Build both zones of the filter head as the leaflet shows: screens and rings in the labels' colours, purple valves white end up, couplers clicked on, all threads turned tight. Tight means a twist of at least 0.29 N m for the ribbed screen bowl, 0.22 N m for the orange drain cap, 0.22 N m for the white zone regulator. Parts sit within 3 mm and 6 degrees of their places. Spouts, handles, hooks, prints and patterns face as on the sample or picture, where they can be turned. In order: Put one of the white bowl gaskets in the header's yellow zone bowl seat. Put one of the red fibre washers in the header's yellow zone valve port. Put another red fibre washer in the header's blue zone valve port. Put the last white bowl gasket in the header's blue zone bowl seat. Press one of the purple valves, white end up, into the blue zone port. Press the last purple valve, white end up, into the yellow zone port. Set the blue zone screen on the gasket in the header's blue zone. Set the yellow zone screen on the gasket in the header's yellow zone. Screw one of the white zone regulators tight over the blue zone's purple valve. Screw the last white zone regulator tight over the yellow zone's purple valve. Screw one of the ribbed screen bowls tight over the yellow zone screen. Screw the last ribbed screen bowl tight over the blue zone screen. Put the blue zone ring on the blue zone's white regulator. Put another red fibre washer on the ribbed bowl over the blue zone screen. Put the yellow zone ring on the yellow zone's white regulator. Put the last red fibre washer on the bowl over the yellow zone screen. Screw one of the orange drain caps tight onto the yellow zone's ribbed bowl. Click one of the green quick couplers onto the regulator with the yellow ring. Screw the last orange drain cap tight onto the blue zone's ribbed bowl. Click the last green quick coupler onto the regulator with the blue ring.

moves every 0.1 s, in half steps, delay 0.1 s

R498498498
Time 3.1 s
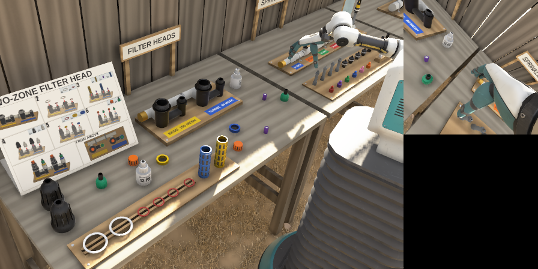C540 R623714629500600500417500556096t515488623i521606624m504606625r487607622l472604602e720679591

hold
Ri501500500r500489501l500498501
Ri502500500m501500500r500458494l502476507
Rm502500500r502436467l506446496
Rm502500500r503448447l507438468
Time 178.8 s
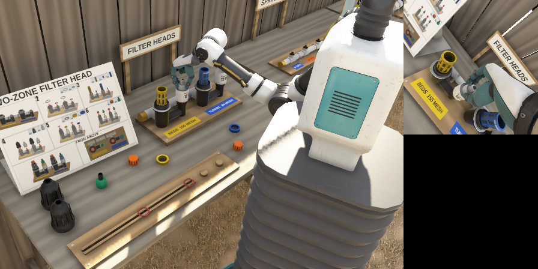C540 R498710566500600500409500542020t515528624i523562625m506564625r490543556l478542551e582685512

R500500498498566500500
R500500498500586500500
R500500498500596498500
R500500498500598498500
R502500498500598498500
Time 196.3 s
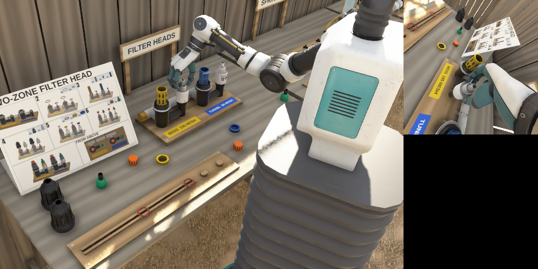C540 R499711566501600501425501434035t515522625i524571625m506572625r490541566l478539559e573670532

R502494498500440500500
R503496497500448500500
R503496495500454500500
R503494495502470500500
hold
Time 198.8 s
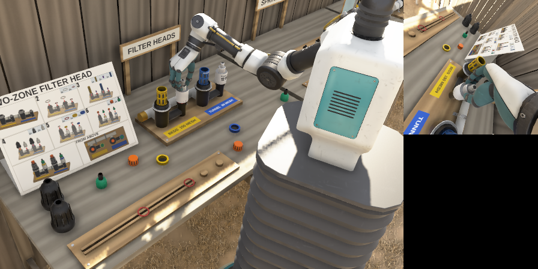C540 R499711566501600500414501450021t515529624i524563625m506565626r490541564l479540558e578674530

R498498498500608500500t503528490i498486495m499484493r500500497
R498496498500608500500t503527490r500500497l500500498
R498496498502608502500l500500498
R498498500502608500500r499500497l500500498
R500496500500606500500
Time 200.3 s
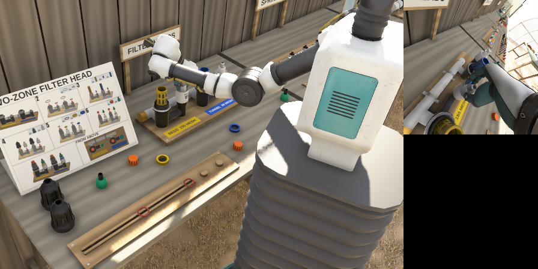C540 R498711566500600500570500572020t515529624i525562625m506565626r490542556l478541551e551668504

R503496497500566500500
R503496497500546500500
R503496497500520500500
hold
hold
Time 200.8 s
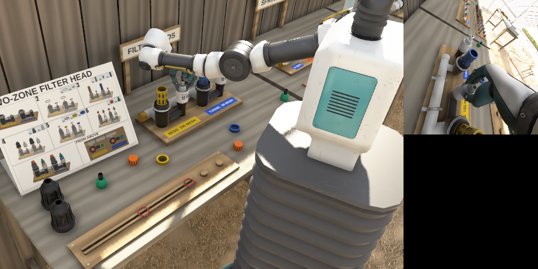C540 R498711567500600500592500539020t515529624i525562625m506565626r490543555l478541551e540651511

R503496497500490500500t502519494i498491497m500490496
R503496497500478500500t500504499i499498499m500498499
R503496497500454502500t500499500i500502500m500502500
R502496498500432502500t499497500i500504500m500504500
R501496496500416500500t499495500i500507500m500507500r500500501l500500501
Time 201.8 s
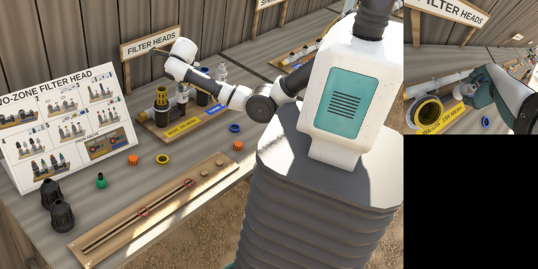C540 R498711566500600499502501600036t515521624i524571625m506572626r490540561l478539555e562679499

R500496498502392502500t500501500r500500502l501500502
R500496498500392502500r500499503
R501496496500390500500r500500502l500500502
R501498496500390500500r500500502l500500502
R501498496498392500500
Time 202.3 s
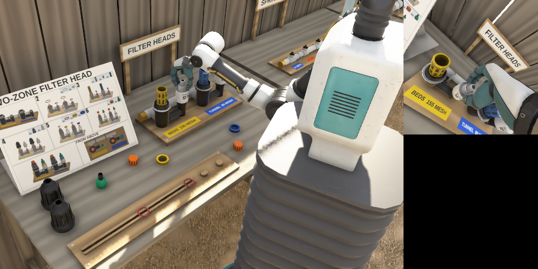C540 R499711566500600500417500555035t515522624i524571625m506572626r490540564l478540558e579686507

R501496496498392500500r500500501
R501496496498392500500r500500501
R502496498498390500500
R502496498498394498500
R502494498498396498500
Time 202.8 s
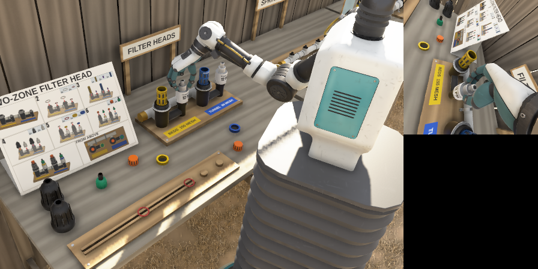C540 R499711566500600501412501452035t515522624i524571625m506572626r490540566l478540559e578674530

R502494498498404500500
R502494498498420500500
R503494497500438500500
R503494495500446500500
R503494495500450500500
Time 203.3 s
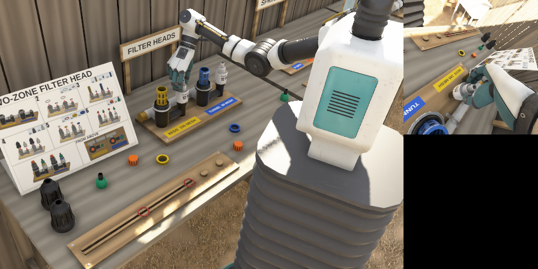C540 R499711566500600500460500409035t515522624i524571625m506572626r490540566l478540559e562660534

R501494496500470500500
hold
hold
R505496497502500500500
hold
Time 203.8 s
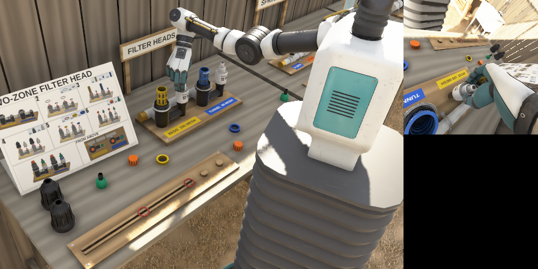C540 R499711566500600500477500403035t515522624i524571625m506572626r490540566l478540559e554650534

hold
R502496498500506500500t500505500i500496500m500494500
R502496498500510500500
R503496497500512500500t500505500i500496500m500494499
R503496497500518500500t500504500i500496500m500494499
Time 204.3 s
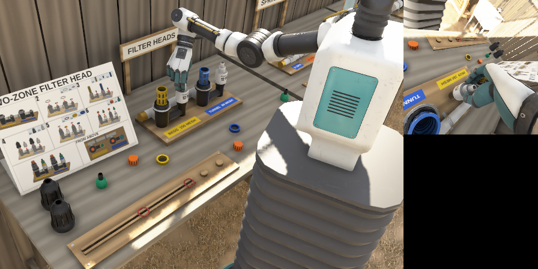C540 R499711566500600500473500404027t515526624i524568625m506567626r490540566l478540559e555652534

R502496498500538500500t500499500m500499500
R502496498500558500500i500496501
R503496497500568500500i500496500
R502498498500582500500t501504499i500499500m500497499
R500498498500598500500t501516497i499495498m500491497r500501498l501500499
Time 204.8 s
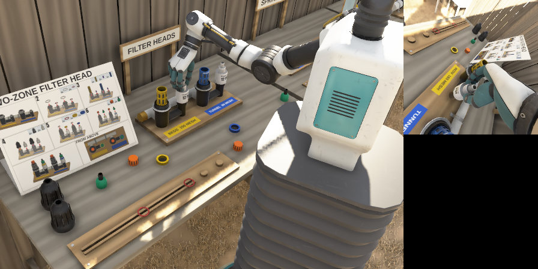C540 R499711566501600500433500426025t515525624i524564626m506567626r490540566l478540559e568666533

R500498500502606502500t502525492i498490496m499486494r500500497l501500497
R498498500502610502500t503527490i498487495m499484493
R498498500500610500500r500500497
R498496502500608500500t501526490i497487495m499483493r500500497l500500498
R498496502502608500500l500500498
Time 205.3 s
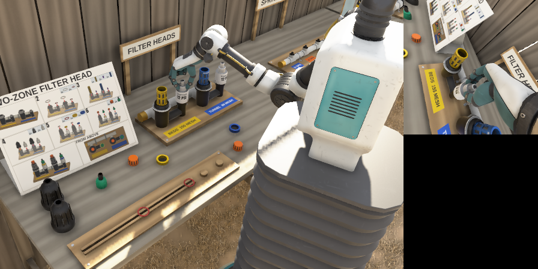C540 R499711566500600499401500514019t517530624i525563625m506566626r490540562l479540556e584682521

R500496502502610500500r500500497l500500498
R503498503502608500500i498487496l500501498
R503496503502608498500
R505496503502608498500t499526490m501485494r500501497l500501498
R505498503502608498500
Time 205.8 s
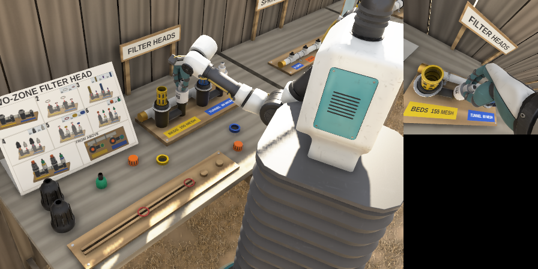C540 R498711566499600499459501591019t517530624i524563625m505565625r490540559l479541553e574685501

R507496503502608498500
R506496501501608496500r499501499l500501499
R506498501499608496500
R506496501500608498500
R508496498500592498500i498489496r500502499
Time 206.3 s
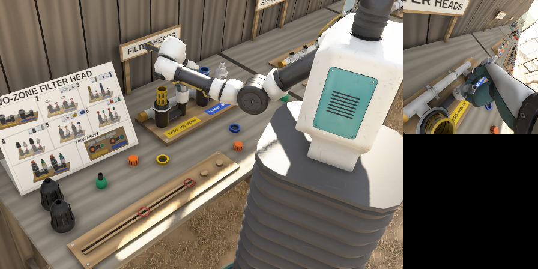C540 R498711567499600500554501584020t515529624i524562625m507565626r490541557l478542551e555673501

R507496496500576498500
R507496496498568498500
R507496496498550498500
hold
R507496494498506498500
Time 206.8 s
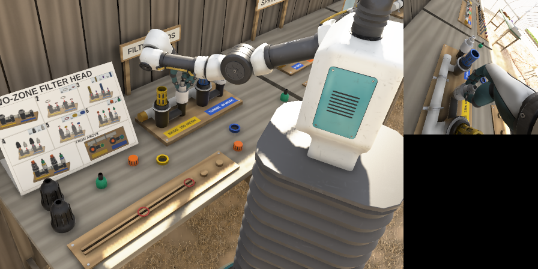C540 R498711567499600501592501539019t514529624i524561625m507565626r490543556l478542551e541652511

hold
R503496497500500500500
hold
hold
hold
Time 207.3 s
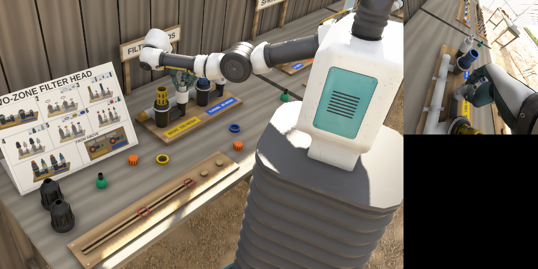C540 R498711567499600501592501539019t514529624i524561625m507565626r490543556l478542551e541652511

Rt503528490i498490497
R502496498500500500500
hold
hold
hold
R503496495498490498500t502519494i498493498m499489496
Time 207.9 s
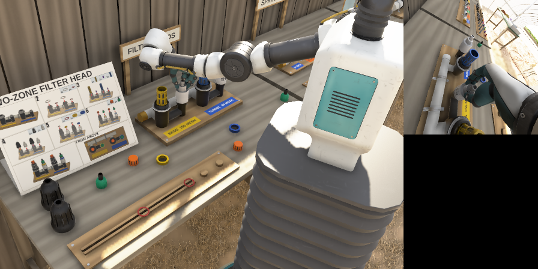C540 R498711567499600501592501539019t514529624i524561625m507566626r490543556l478542551e541652511

R505496495497478497500t500504499i500498499m500497499
R505496495499454496500t499499500i500501500m500502500
R505496495500432498500t499497500i500503500m500504500
R505496495500420500500t499495500i500508500m500507500r500499501l500500501
R503498495502408500500t499494500i499510500r500498504l501498503
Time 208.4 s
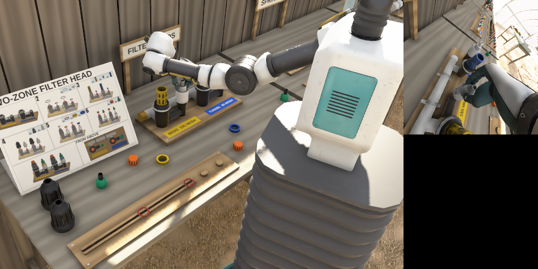C540 R498711567500600499576500565024t516526625i524563625m507567626r490543556l478542551e547663507

R501498496502400500500i500507500m500503500r500499503l501497504
R499498496502398498500t500499500i500502500r500499506l500499504
R500498498500396500500m499499499l500500503
R502496498500398500500r500500502l500500503
R502496498502398500500r500500502
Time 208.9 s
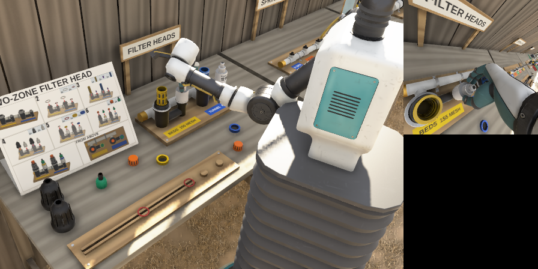C540 R498711566501600500495500600036t515521624i524572625m507572626r490541562l478540556e565681498

R501496496500398500500r500500502l500500502
R501498496500398500500
R501498496500398500500r500500502l501500501
R501496496498398500500
R501496496498398500500r500499501
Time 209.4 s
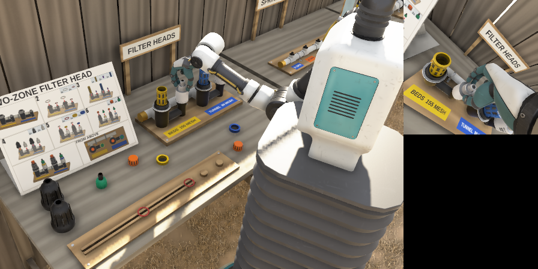C540 R499711566501600502416500555035t515522624i524571625m506571625r490541565l478540559e581686508

R502496498498396500500
R503498497498398500500
R503496497498398500500
R503496497498398498500
R502496500498402498500
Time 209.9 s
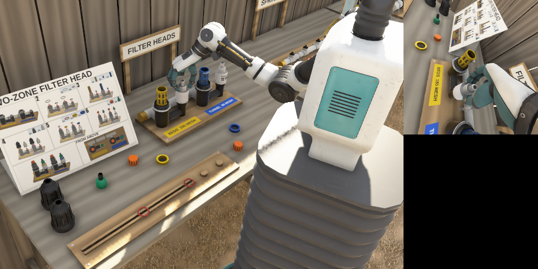C540 R499711566499600502407500464035t515522624i524571625m506571625r490540566l479540559e582677528

R502494498498408500500
R502494498498418500500
R503494495500448500500
R503494495500480500500
hold
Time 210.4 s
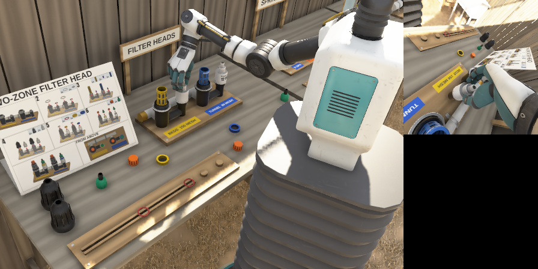C540 R499711566499600500455499411035t515522624i524571625m506571625r490540566l479540559e563661534

hold
hold
hold
hold
R500496498
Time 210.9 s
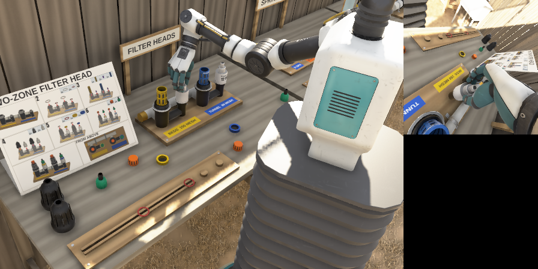C540 R499711566499600499457499410035t515522624i524571625m506571625r490540566l479540559e563660534

R500496498
hold
hold
R501496496500506500500t500505500i499496500m500496500
R501496496500510500500
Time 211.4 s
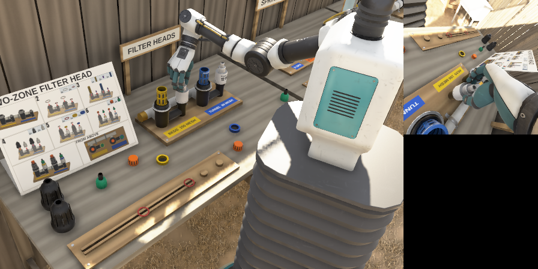C540 R499711566499600499457499410035t515522624i524571625m506571625r490540566l479540559e562660534

R501498496500512500500t500505500i500495500m500496500
R501496496502518500500t500502500i500496500m500496500
R500498498502546500500t500499500i500496500m500496500
R500498498500572500500i500495500m500496500
R501498496500590500500i500501500m500496500
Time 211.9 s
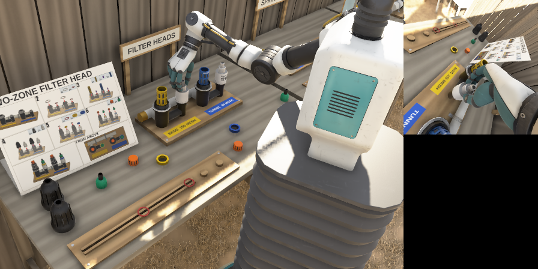C540 R498712566499600500434500425025t515525625i524565625m506565625r490540566l479540559e568666533

R502496498500598502500t501505499i500499500m500499500
R500496498500602502500t502516496i499494498m500494497r500500498l500500499
R500498498500602500500t503525492i498489496m500489495r500500497l500500497
R498498498500602500500t503528490i498486495m499486493
R498496498500604500500r500500497
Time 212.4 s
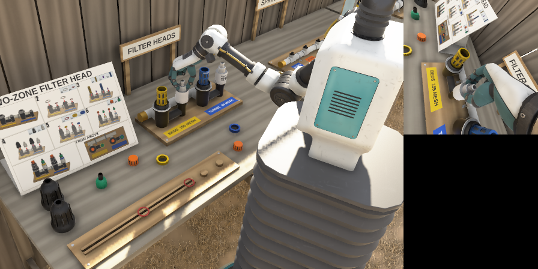C540 R498712566500600501400499506021t515528624i524563625m506564625r490540564l479540557e584681522

R498496498502602500500r500500497l501501498
R498496500502602500500m500487495l501501498
R498496500502604498500r500500497l501501498
R498496500502602498500l500500498
R498496500502602498500r500501497l500500498
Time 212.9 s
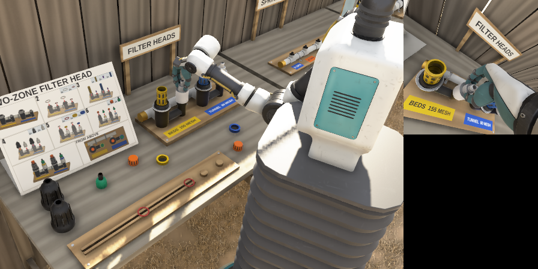C540 R498712566500600500447500585020t514528624i524562625m506564625r490540560l479541554e576686502

R500496500500602500500
R500496500500604500500t504527490l500501498
R500496500500604498500
R500496500500600498500t505527490r499501499
R500496500500598498500
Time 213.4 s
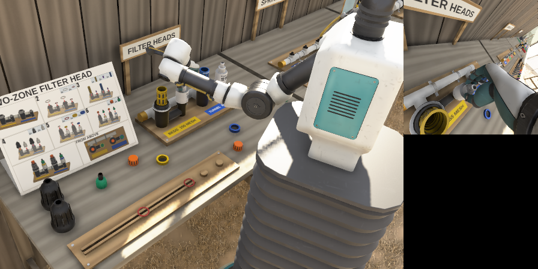C540 R498712566500600500537500593020t513528624i524562625m506564625r490541557l478542551e558676500

R502496500500586498500
R502496498500566498500r500502499
R502496498498554498500
R502496498498550500500
R502494498498540500500t508527491m499485494
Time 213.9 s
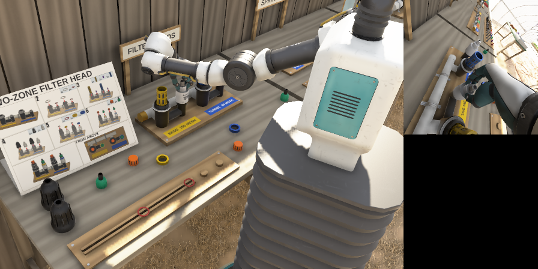C540 R498712567501600500586499551020t511529624i524562625m506565625r490543556l478542551e543657509

R501494496498522498500
Rt511527490i497488496m499484493
R503494495
hold
Rt512527490
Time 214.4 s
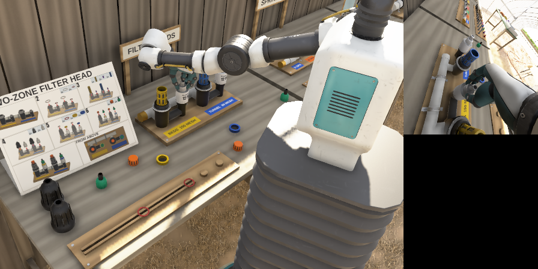C540 R498712567501600499592499539020t510529624i524562625m506565626r490543556l478542551e538647512

R503496495500498500500t507515496i499493498m500491497
R501496496500488502500t500501500i500499500m500499500
R501496496500472502500t500498500i500502500m500502500
R501496496500452500500t499496500i500504500m500504500
R501496496500440500500t500493500i500507500m500507500r500499502l500499501
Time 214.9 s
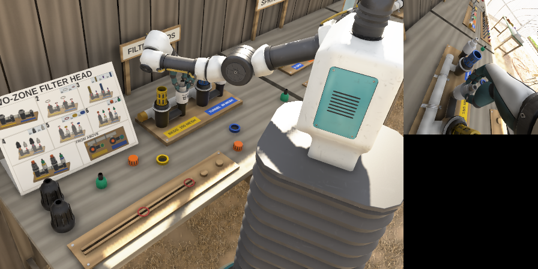C540 R498712567501600499582500557025t511526624i524565625m506568626r490543556l478542551e544658508

R502496498500428500500t502494500i499508500m500506499r500497503
R503498497500416500500t503497500i499505500m500502499r500496505l500498505
R503498497502408500500t503500500r500499506l500499504
R501496496502406500500t502501500r500500505
R499496496500406500500l501499503
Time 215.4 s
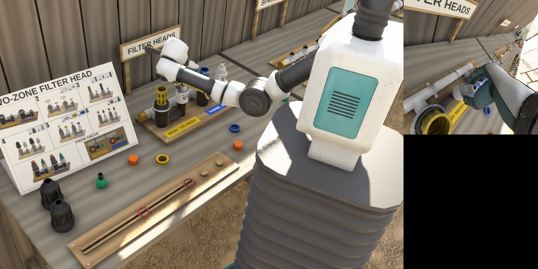C540 R498712566501600500527500596036t513522624i523572625m506572625r490540562l478540556e556674501

R500496498500406500500r500500502l501499503
R502494498502432502500t501500500r500500502
R502496498502468502500r500500502l500500502
R501498496500492500500
hold
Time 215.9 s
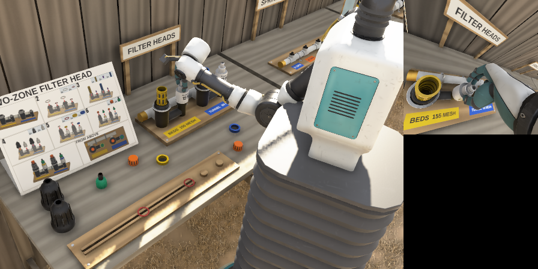C540 R498711566501600501470499595035t515522624i523572625m506572625r490540566l479539559e569683499

R500496498
hold
R502496498t500504500i500495500m500496500
R501496496500506500500
R501496496500510500500m500496500
